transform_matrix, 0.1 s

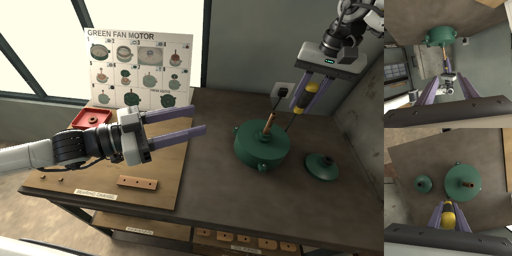R 603 -211 176, 0 0 -100, 32 95 1, 29. L 438 72 224, 54 -84 -6, 84 54 0, 60. Base. Head 12 49. Camera 146 16 534, 64 14 -75, 21 -98 0
right matrix: -0.947 0.322 0.004 0.603 0.322 0.947 0.005 -0.211 -0.002 0.006 -1.000 0.176; gripper: 0.029
left matrix: -0.032 0.841 0.540 0.438 0.049 0.541 -0.840 0.072 -0.998 0.000 -0.059 0.224; gripper: 0.060
base: 0.000 0.000 0.000
head: 0.210 0.851

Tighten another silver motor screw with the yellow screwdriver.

right matrix: -0.825 0.565 0.006 0.603 0.565 0.825 0.002 -0.211 -0.003 0.005 -1.000 0.172; gripper: 0.000
left matrix: -0.031 0.841 0.540 0.438 0.048 0.541 -0.840 0.072 -0.998 0.000 -0.057 0.224
